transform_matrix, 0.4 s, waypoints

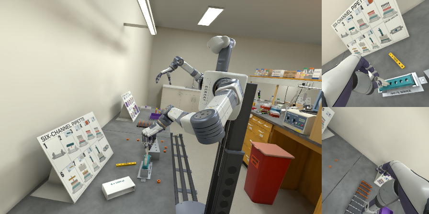R 376 -409 462, 0 0 -100, 100 0 0, 96, tips 15 -12 123, 21 106 124, 4 106 125, -13 107 122, -28 104 102. L 445 200 156, 0 0 -100, -98 -22 0, 1, tips 15 -35 125, 16 -59 126, 6 -44 68, -10 -41 60, -22 -41 55. Base. Camera 434 1026 565, -4 -98 -22, -99 2 12
right matrix: 0.000 1.000 0.001 0.376 1.000 0.000 0.000 -0.409 0.000 0.001 -1.000 0.462; gripper: 0.096; thumb: 0.015 -0.012 0.123; index: 0.021 0.106 0.124; middle: 0.004 0.106 0.125; ring: -0.013 0.107 0.122; little: -0.028 0.104 0.102
left matrix: 0.218 -0.976 -0.003 0.445 -0.976 -0.218 0.000 0.200 -0.001 0.003 -1.000 0.156; gripper: 0.001; thumb: 0.015 -0.035 0.125; index: 0.016 -0.059 0.126; middle: 0.006 -0.044 0.068; ring: -0.010 -0.041 0.060; little: -0.022 -0.041 0.055
base: 0.000 0.000 0.000

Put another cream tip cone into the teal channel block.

right matrix: 0.000 1.000 0.001 0.376 1.000 0.000 0.000 -0.409 0.000 0.001 -1.000 0.461
left matrix: 0.218 -0.976 0.023 0.445 -0.976 -0.218 -0.002 0.197 0.007 -0.022 -1.000 0.152; gripper: 0.000; thumb: 0.017 -0.041 0.124; index: 0.017 -0.053 0.124; little: -0.021 -0.041 0.055
base: 0.000 0.000 -0.001
